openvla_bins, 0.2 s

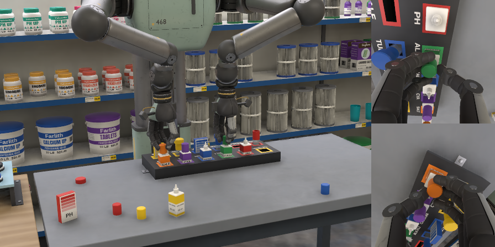R -69 70 1740, 4 97 25, -75 -14 64, 15, tips 0 -14 144, 23 10 144, 0 19 147, -23 6 143. L 141 51 1810, 2 97 25, 34 23 -91, 18, tips 0 13 143, 23 -6 144, 0 -23 148, -23 -7 143. Base. Camera 608, -3 -97 -25

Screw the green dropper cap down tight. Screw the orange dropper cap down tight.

128 128 127 131 216 150 1 128 125 130 128 131 128 128 131 129 128 130 129 128 128 128 129 216 149 6 128 131 129 128 126 128 128 127 128 128 126 128 128 128 128
